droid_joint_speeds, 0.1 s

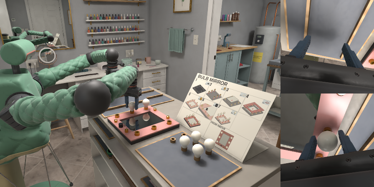R joints -56 127 66 119 109 -84 -159, 653 -237 68, 0 0 -100, -64 77 0, 53. L joints 103 32 -80 116 -73 100 -83, 610 8 132, 0 0 -100, 18 -98 0, 78. Torso joints 489. Base. Camera 308 -1269 552, 34 87 -35, 93 -37 -2

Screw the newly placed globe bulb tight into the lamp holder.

[0.00, 0.00, 0.00, 0.01, 0.00, 0.00, 0.01, 0.65, 0.00, 0.00, 0.00, 0.00, 0.00, 0.00, 0.00, 0.29, 0.000, 0.000, 0.000, 0.00]
